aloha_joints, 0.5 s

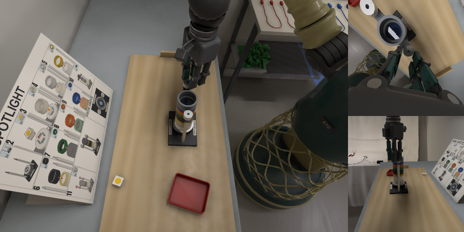R joints 146 46 51 106 -54 -87 39, 658 -248 214, 1 0 -100, 11 -99 0, 27. Torso joints 413. Camera 895 86 655, -25 -46 -85, -91 41 5
[2.553, 0.797, 0.891, 1.849, -0.943, -1.515, 0.689, 0.24, 0.413]

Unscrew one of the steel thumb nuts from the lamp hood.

[2.468, 0.848, 1.003, 1.832, -0.999, -1.583, 0.019, 0.15, 0.414]
